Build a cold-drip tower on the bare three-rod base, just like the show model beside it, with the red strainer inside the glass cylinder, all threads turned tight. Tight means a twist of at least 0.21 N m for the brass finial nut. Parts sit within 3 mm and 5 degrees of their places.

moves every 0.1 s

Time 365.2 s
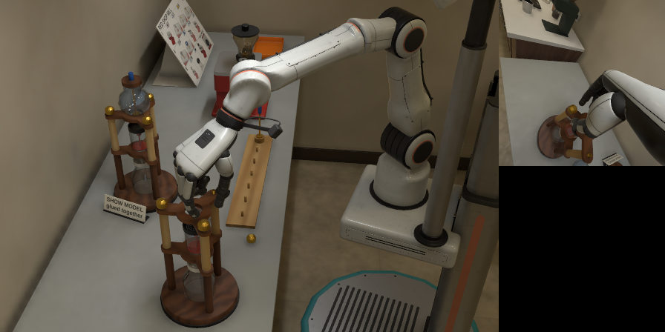C536 R477721521499600499419499441022t521536677i522597678m509562606r486557594l470556585e588653597

R529490539499495499500
R531498544499494499500
R530506545500494498500
R528515544501494498500
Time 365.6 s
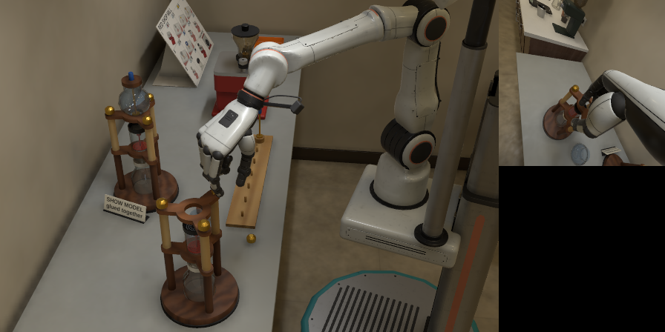C536 R489721537500600497424498436022t521536677i522597678m509562606r486557594l470556585e604650607

R525523543501494498500
R522530542501494499500
R518535539501494499500
R515539537501494499500
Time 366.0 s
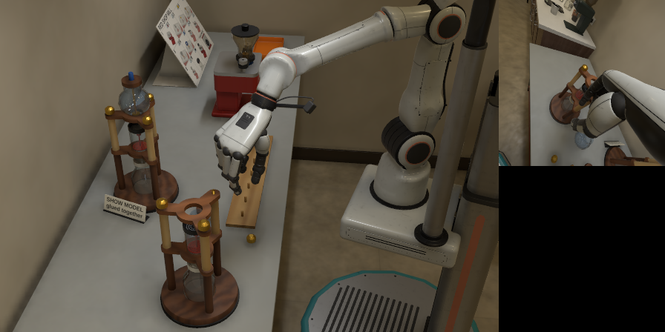C536 R498736556500600497431498428022t521536677i522597678m509562606r486557594l470556585e614650611

R512542534501495499500
R509544531501495499500
R506545529501494499500
R504547528501493500500
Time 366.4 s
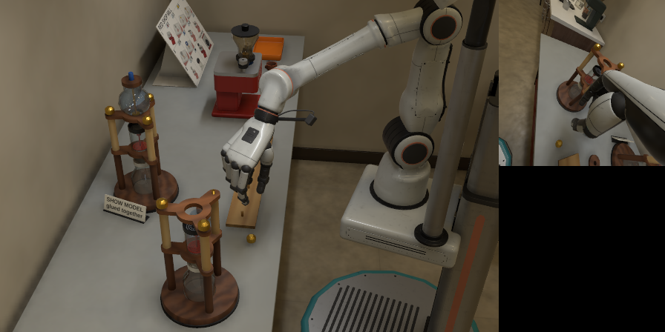C536 R501752568501600498436499423022t521536677i522597678m509562606r486557594l470556585e612650610

R503548526501493500500
R502549525501493500500
R499549523501493501500
R498550522501492501500
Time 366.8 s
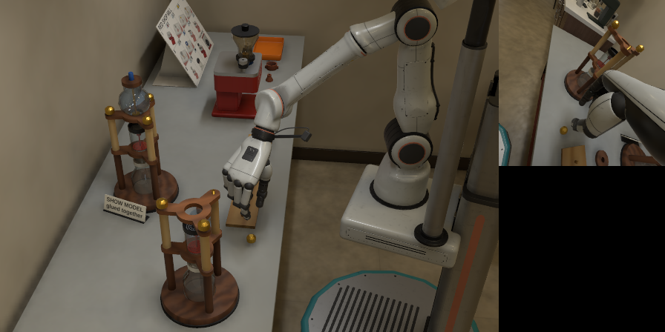C536 R501776580500600499446499416022t521536677i522597678m509562606r486557594l470556585e599651609

R497550520501492501500
R497548516501493501500
R497543512501494501500
R498532507501496501500
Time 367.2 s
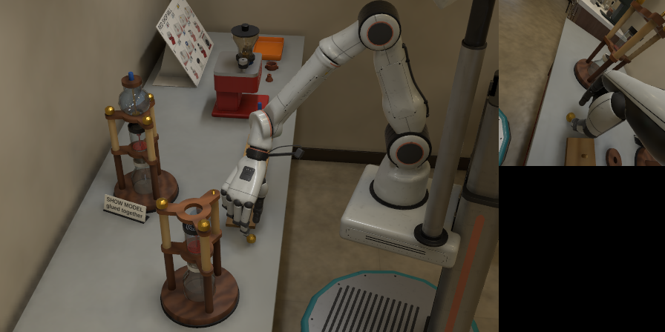C536 R499797586500600499456499410022t521536677i522597678m509562606r486557594l470556585e579655612

R500520503
R501508501
hold
R501498501500500500500
